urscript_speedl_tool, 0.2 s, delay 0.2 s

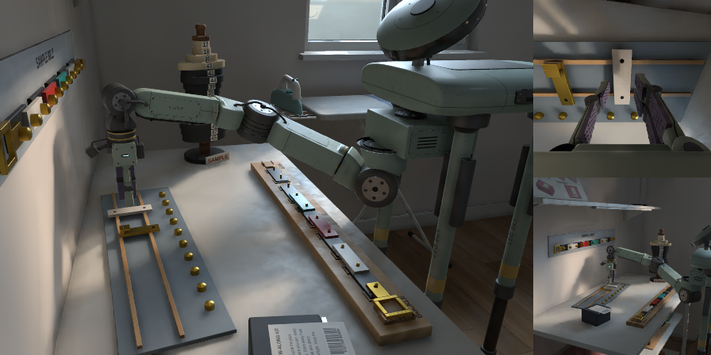R -342 453 1010, 0 100 0, -37 0 93, 40. Base. Camera 514, 1 37 93, 100 -2 0

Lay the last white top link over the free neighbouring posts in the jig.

speedl(in_tool([0.001, 0.002, 0.062, 0.00, 0.00, 0.00]), a=5)
rq_move(170)
set_base([0.000, 0.000, 0.00])
